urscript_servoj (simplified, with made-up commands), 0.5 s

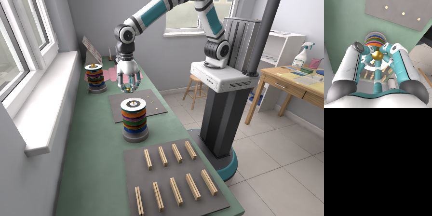R joints -12 29 92 0 59 -132, 623 118 242, 1 0 -100, -81 59 -1, 22, tips 0 -21 146, 19 -6 146, 11 15 146, -10 14 146, -19 -6 146. Torso joints 650. Base. Camera 720 864 606, -29 -79 -54, -94 33 2
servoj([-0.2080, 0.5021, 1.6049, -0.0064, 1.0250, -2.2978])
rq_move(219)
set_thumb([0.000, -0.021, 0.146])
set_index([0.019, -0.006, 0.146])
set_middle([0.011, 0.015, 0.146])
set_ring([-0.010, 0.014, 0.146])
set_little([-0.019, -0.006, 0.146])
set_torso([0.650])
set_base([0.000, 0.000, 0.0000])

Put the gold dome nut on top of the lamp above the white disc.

servoj([-0.3350, 0.5280, 1.5646, -0.0022, 1.0424, -2.3534])
rq_move(243)
set_thumb([0.000, -0.007, 0.139])
set_index([0.000, 0.000, 0.134])
set_middle([0.000, -0.004, 0.134])
set_ring([0.001, -0.001, 0.135])
set_little([-0.001, 0.001, 0.135])
set_base([0.000, 0.000, 0.0001])
